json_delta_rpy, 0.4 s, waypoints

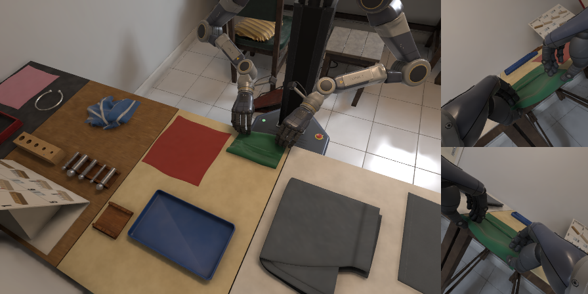R 461 -65 11, 47 23 -85, 84 17 51, 15, tips 16 28 124, 21 59 126, 4 58 125, -12 64 121, -28 62 109. L 462 64 11, 47 -23 -86, -84 19 -51, 15, tips 15 -29 125, 21 -61 126, 4 -56 126, -12 -60 122, -28 -65 109. Base. Camera 1055 191 800, -49 -33 -81, -44 89 -9

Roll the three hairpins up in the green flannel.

{"right": {"position": {"x": -4.0, "y": 1.6, "z": 2.4}, "rotation": {"roll": -1.2, "pitch": 2.9, "yaw": 0.5}, "grip": 0.00, "thumb": {"thumb_x": -0.4, "thumb_y": 8.0, "thumb_z": 0.0}, "index": {"index_x": 0.1, "index_y": -11.1, "index_z": -1.2}, "middle": {"middle_x": 0.0, "middle_y": -8.2, "middle_z": 0.1}, "ring": {"ring_x": 0.0, "ring_y": -6.5, "ring_z": 0.0}, "little": {"little_x": -0.1, "little_y": -8.3, "little_z": 0.0}}, "left": {"position": {"x": -4.1, "y": -1.9, "z": 1.7}, "rotation": {"roll": 1.0, "pitch": 3.1, "yaw": -0.2}, "grip": 0.01, "thumb": {"thumb_x": 0.1, "thumb_y": -8.6, "thumb_z": 0.0}, "index": {"index_x": 0.0, "index_y": 9.7, "index_z": 0.1}, "middle": {"middle_x": 0.1, "middle_y": 3.3, "middle_z": -0.5}, "ring": {"ring_x": 0.0, "ring_y": 9.9, "ring_z": -0.4}, "little": {"little_x": -0.1, "little_y": 9.2, "little_z": 0.0}}}
